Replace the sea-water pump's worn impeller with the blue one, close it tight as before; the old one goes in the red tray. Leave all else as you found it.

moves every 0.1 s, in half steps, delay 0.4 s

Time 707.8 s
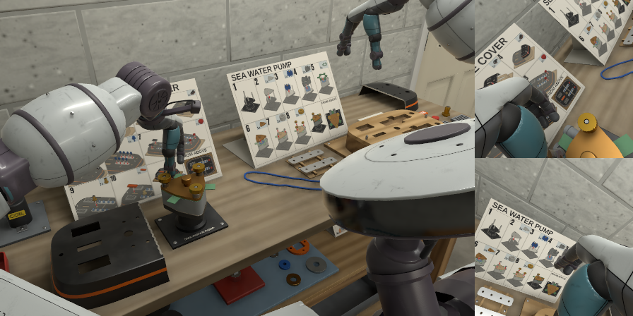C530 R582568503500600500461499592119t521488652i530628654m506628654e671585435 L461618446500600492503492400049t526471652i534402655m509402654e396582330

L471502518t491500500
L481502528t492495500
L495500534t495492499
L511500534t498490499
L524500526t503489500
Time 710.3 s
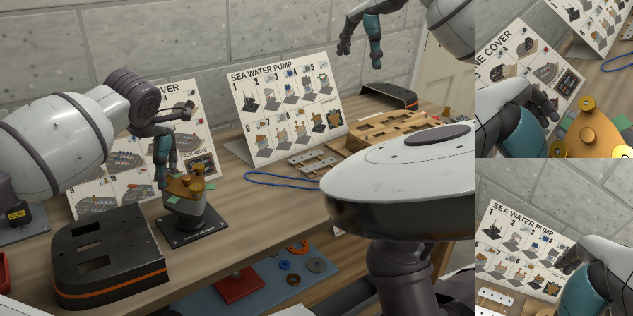C530 R582568502500600501461499592119t521488652i530628654m506628654e671586435 L454618441500600493503493400066t521488654i534402655m509402654e394584324

L532498518t505496500
L535500503t506500501
L534500487t508504501
L527500474t508508502
L515500464t508513502
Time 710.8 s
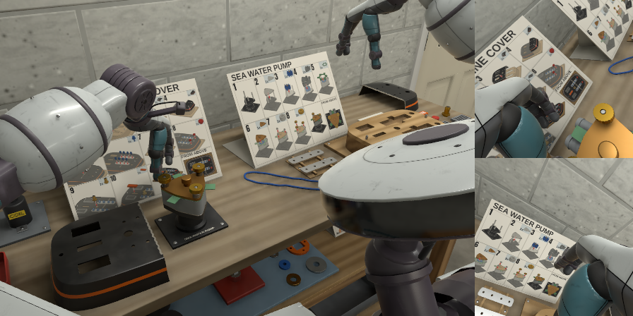C530 R582568503500600501461499592119t521488652i530628654m506628654e671585435 L453618449500600492503492400056t517478652i534402655m509402654e396582329

L502502459t507519502
L482504465t501521501
L470502474t496516500
L476502474t494508500e491502465
L491500469502496500500t495501500
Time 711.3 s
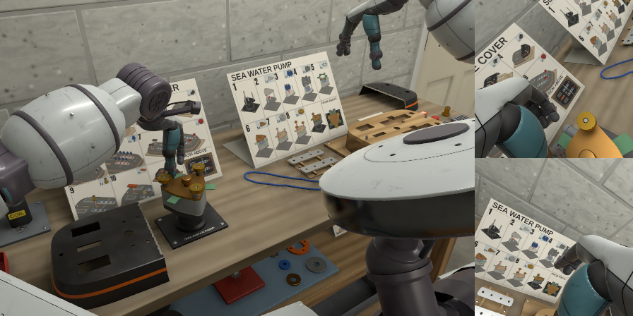C530 R582569503500600500461499592119t521488652i530628654m506628654e671585435 L460618446500600493503493400046t525468652i534402655m509402654e396582330

L501496467513472501500t496494500
L504492471521450504500t498492500
L503494483517462503500
L501498496
hold
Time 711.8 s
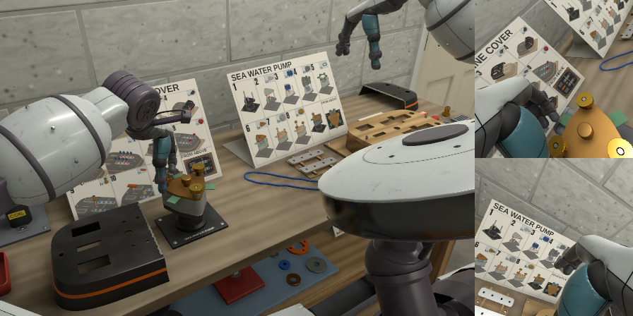C530 R581568503500600501461499592119t521488652i530628654m506628654e671585435 L456618437500600495507495400068t523490653i534402655m509402654e393583319

hold
Lt500499500i500502500m500502500
Lt500495500i500505500m500505500
Lt500492500i500508500m500508500
Lt500490500i500510500m500510500
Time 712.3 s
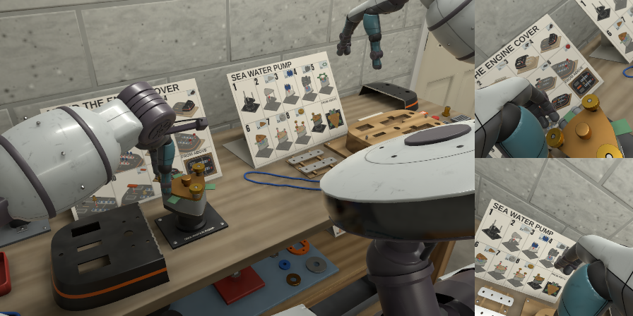C530 R582568503500600501461499592119t521488652i530628654m506628654e671585435 L456617434499600504528504404061t522483653i534402655m509402654e393583317

Lt500489500i500511500m500511500
Lt500490500i500511500m500511500
Lt500490500i500511500m500511500
Lt500490500i500505500m500505500
Lt500494500i500501500m500501500
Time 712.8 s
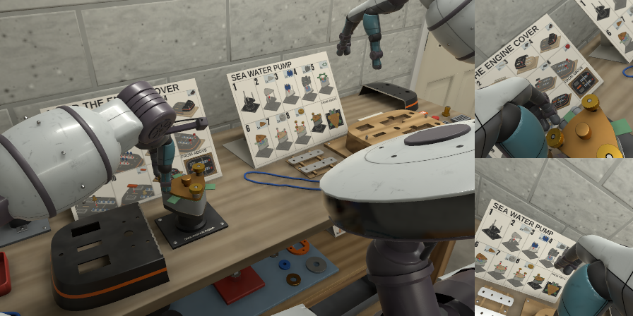C530 R582568503500600501461499592119t521488652i530628654m506628654e671585435 L457617434499600504528504404042t522474653i534412655m509412654e393583317

Lt500495498i499504498m500503498
Lt501485494i498510497m500509496
Lt502475490i497515495m499514494
L500500500500502500500i498515495
L500498500500520500500t503474491i498516495m499514494
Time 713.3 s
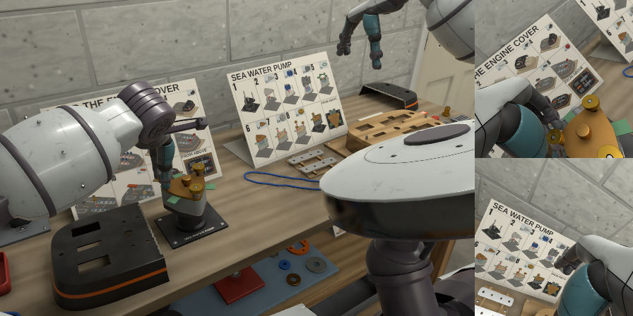C530 R582568503500600501461499592119t521488652i530628654m506628654e671585435 L457617434499600504528504404022t522463654i534421655m509421655e393583317

L500498500500540500500e493512475
L500498498500550500500m500513495
L500498498500552500500t500474491
L502498500500552498500
L502498500500550498500e495512487
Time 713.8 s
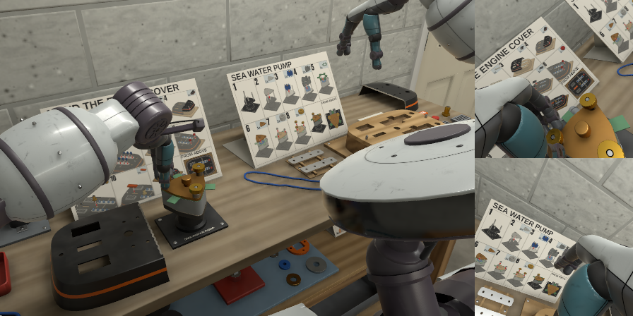C530 R582568503500600501461499592119t521488652i530628654m506628654e671585435 L456617435499600504518504402019t523462653i534422654m508424654e392584316

L502498498500538498500
L502500500500496500500
Lt496474491m500510496
hold
hold
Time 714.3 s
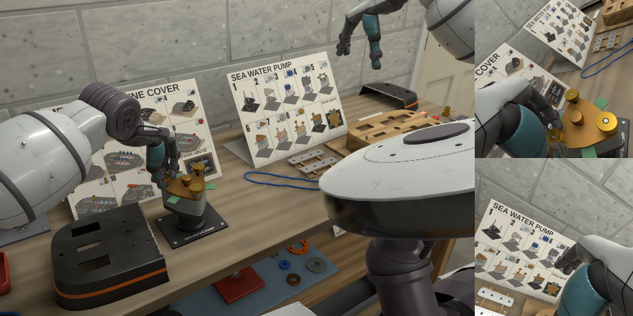C530 R582568503500600501461499592119t521488652i530628654m506628654e671585435 L456617435501600504471504405018t526462653i534422655m508425654e391588312

hold
Lt497478493i497513496m500509496
Lt498491497i499506498m500504498
Lt500501500i501500500m500499500
Li500499500
Lm500499500
Lt499500500i499499500m500499500
Lt500502500i500498500m500498500
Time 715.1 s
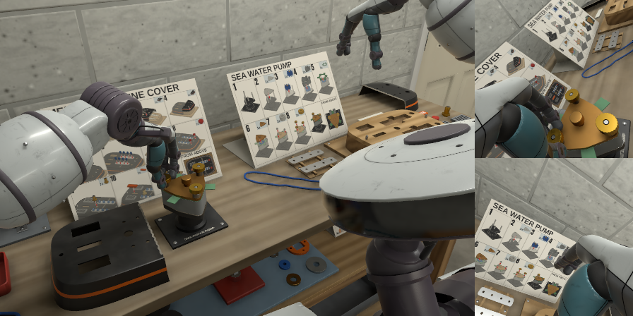C530 R582568503500600501461499592119t521488652i530628654m506628654e671585435 L456617435500600504478504403021t525464653i535421655m508423654e391588312

L500500500t499506500i500493500m500493500
Lt497510500i500491500m501488500
Li499492500m501488500
Lt498504500m501494500
Lt499501500
L500498500m500501500
L500484500t499500500
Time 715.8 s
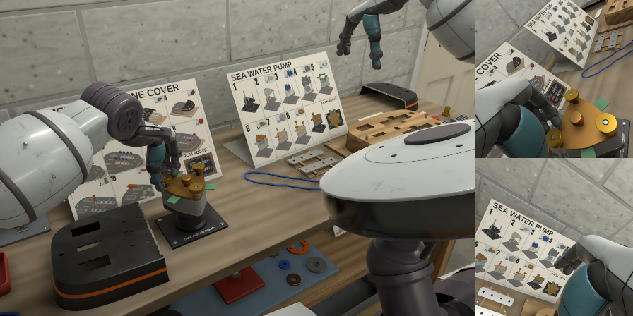C530 R582568503500600501461499592119t521488652i530628654m506628654e671585435 L456617435500600504478504403042t523473653i534411655m509411654e391588312

L500466500
L495452495
L489444488498500500500
L474438475496500501500
L462438463496500501500
L456440458496500501500e498486464
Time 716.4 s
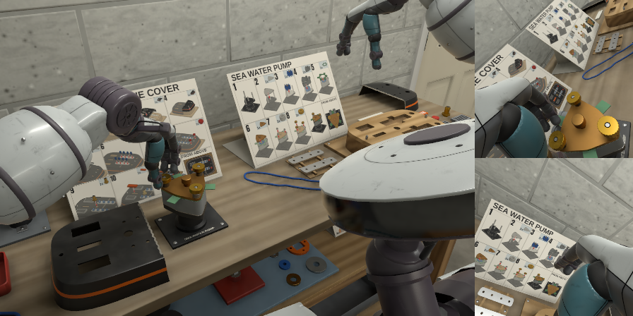C530 R582568503500600501461499592119t521488652i530628654m506628654e671585435 L456613434501600504478504403044t521474653i534410655m509410654e391586312

L458444458496500501500e501482467
L466452466496500501500
L474464475
L485480487
L493492495
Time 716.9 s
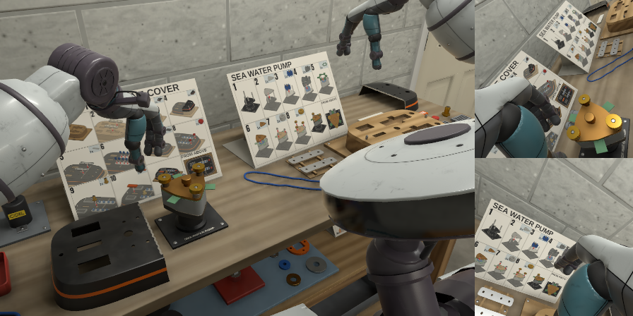C530 R582568503500600501461499592119t521488652i530628654m506628654e671585435 L448597426500600502478502403044t521474653i534410655m509410654e391582305

hold
hold
hold
hold
hold
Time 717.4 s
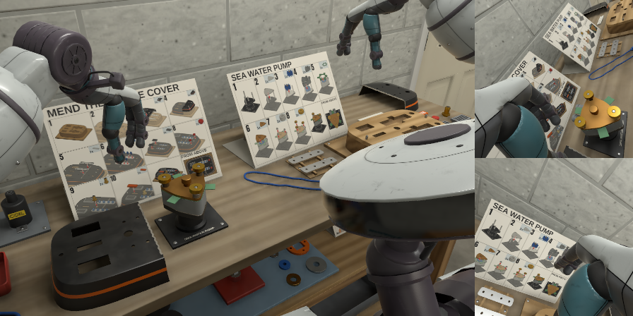C530 R582568503500600501461499592119t521488652i530628654m506628654e671585435 L443590421500600500478500403044t521474653i534410655m509410654e391582302

hold
hold
hold
hold
hold
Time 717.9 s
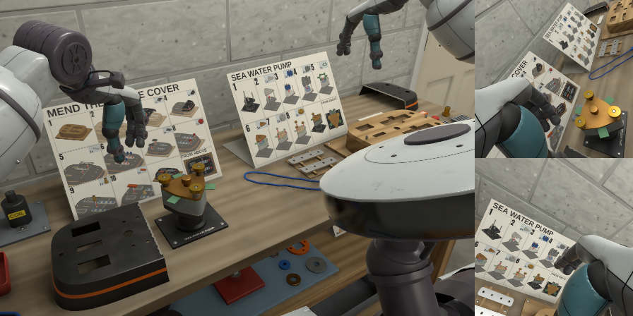C530 R582568503500600501461499592119t521488652i530628654m506628654e671585435 L443590421500600500478500403044t521474653i534410655m509410654e391582302

hold
hold
hold
hold
hold
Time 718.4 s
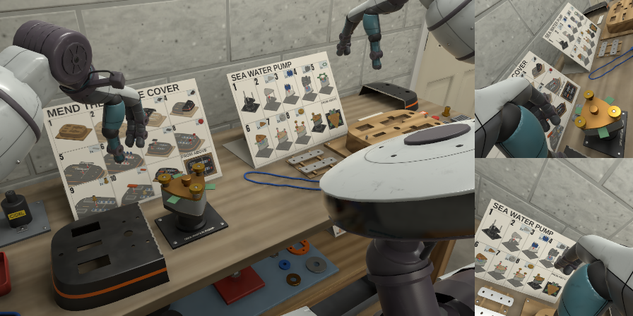C530 R582568503500600501461499592119t521488652i530628654m506628654e671585435 L443590421500600500478500403044t521474653i534410655m509410654e391582302

done
